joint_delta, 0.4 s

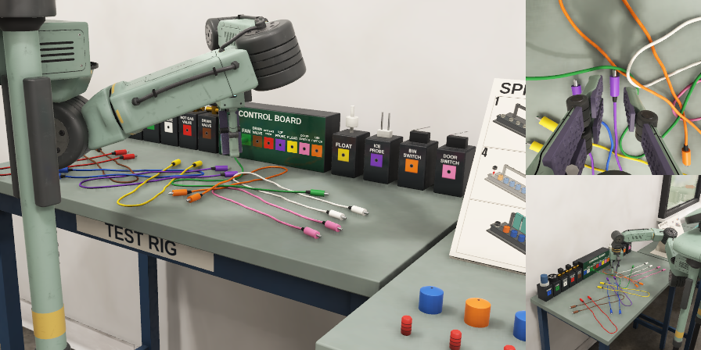R joints 51 109 -82 112 107 -90 98, 675 51 67, 6 -4 -100, -58 -82 0, 22. Torso joints 619. Base. Camera -339 -953 394, 72 65 -26, 67 -74 1

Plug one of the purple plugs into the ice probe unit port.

R497473468548461529533500 B500500500
